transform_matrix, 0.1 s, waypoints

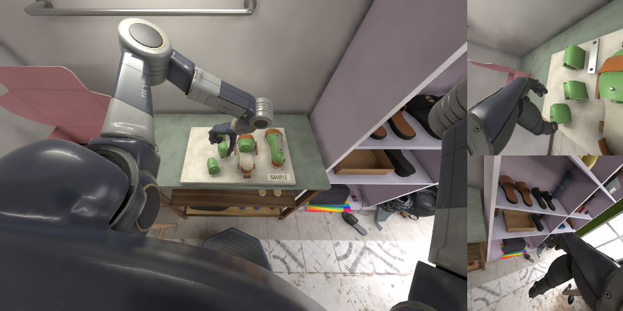R 283 -442 327, 9 4 -100, 92 -38 7, 96, tips 15 -12 123, 21 106 124, 4 106 125, -13 107 122, -28 104 102. L 413 217 140, -37 13 -92, -33 -94 0, 67, tips 15 -6 124, 23 -88 126, 7 -89 125, -10 -40 67, -21 -39 60. Base. Head 23 57. Camera 98 27 648, 49 21 -84, 40 -92 0
right matrix: 0.378 0.921 0.091 0.283 0.923 -0.383 0.042 -0.442 0.073 0.068 -0.995 0.327; gripper: 0.096; thumb: 0.015 -0.012 0.123; index: 0.021 0.106 0.124; middle: 0.004 0.106 0.125; ring: -0.013 0.107 0.122; little: -0.028 0.104 0.102
left matrix: 0.869 -0.331 -0.369 0.413 -0.307 -0.944 0.125 0.217 -0.389 0.004 -0.921 0.140; gripper: 0.067; thumb: 0.015 -0.006 0.124; index: 0.023 -0.088 0.126; middle: 0.007 -0.089 0.125; ring: -0.010 -0.040 0.067; little: -0.021 -0.039 0.060
base: 0.000 0.000 0.000
head: 0.407 1.003

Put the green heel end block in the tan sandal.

right matrix: 0.378 0.921 0.092 0.283 0.923 -0.383 0.042 -0.442 0.073 0.069 -0.995 0.328
left matrix: 0.910 0.213 -0.355 0.389 0.197 -0.977 -0.081 0.234 -0.365 0.004 -0.931 0.135; index: 0.023 -0.087 0.126; ring: -0.010 -0.039 0.066; little: -0.021 -0.039 0.059
head: 0.392 0.998
